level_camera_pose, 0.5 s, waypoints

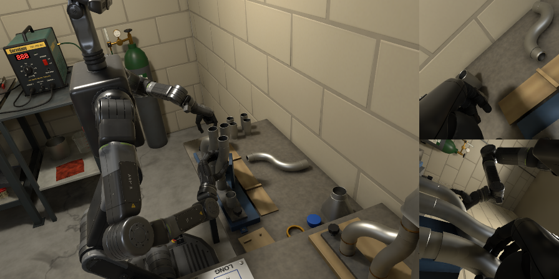R -54 701 946, 69 -1 72, -67 -41 62, 32, tips 16 22 124, 21 68 126, 5 70 125, -12 71 121, -27 67 109. L -109 750 1274, 0 100 1, -97 1 -24, 26, tips 15 -18 124, 15 -75 125, 6 -43 75, -10 -40 66, -21 -39 60. Base. Camera 876, -7 53 84, 99 13 0
R487675487569499572433459562032t500500500i500500500m500500500r500500500l500500500 L473688568500600501403501476026t500500500i500500500m500500500r500500500l500500500 B500500500

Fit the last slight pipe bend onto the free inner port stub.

R486679487569499572433459562017t499531489i499483495m500492498r500497499l501499500 L473688568500600501403500476026
